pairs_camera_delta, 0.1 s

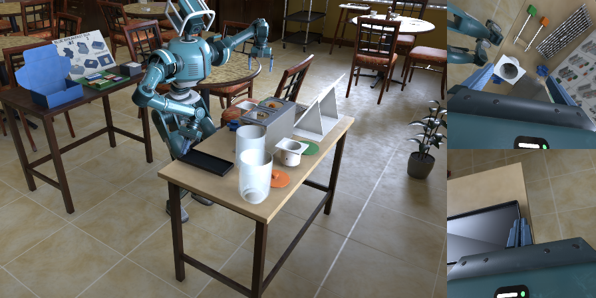R -202 13 1882, -34 94 -5, -85 -28 44, 2. L 213 -467 2159, 0 86 51, 97 12 -19, 110. Base. Camera 1009, 1 -86 -51

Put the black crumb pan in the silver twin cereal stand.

R: position x=-3 y=-23 z=+4 rotation rx=-0.2 ry=+0.2 rz=-0.2 grip=-2 | L: position x=+0 y=+0 z=+0 | base forward=+0 left=+0 turn_left=+0.0
